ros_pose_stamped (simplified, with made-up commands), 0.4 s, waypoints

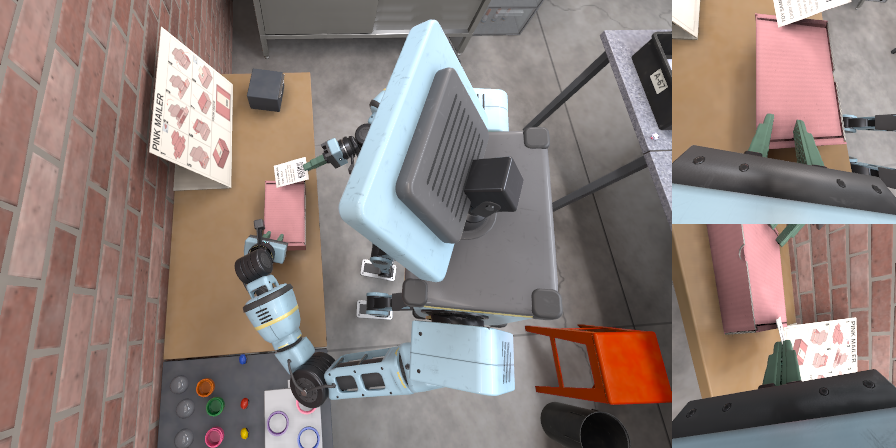R 401 -250 113, 84 42 -34, 30 16 94, 0. L 470 -17 83, -5 -58 -81, -100 9 0, 29. Base. Camera 309 223 1092, -2 -29 -96, -99 -12 6
right_pose: {position: {x: 0.4008, y: -0.2500, z: 0.1130}, orientation: {x: 0.424, y: 0.699, z: 0.488, w: 0.305}}
right_gripper: {position: 0.0000}
left_pose: {position: {x: 0.4697, y: -0.0175, z: 0.0826}, orientation: {x: 0.643, y: -0.701, z: 0.208, w: 0.228}}
left_gripper: {position: 0.0290}
base: {forward: 0.0000, left: 0.0000, turn_left: 0.000}

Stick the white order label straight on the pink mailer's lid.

right_pose: {position: {x: 0.4008, y: -0.2500, z: 0.1190}, orientation: {x: 0.405, y: 0.668, z: 0.530, w: 0.331}}
left_pose: {position: {x: 0.4694, y: -0.0174, z: 0.0789}, orientation: {x: 0.648, y: -0.698, z: 0.204, w: 0.226}}
base: {forward: -0.0004, left: 0.0000, turn_left: 0.000}
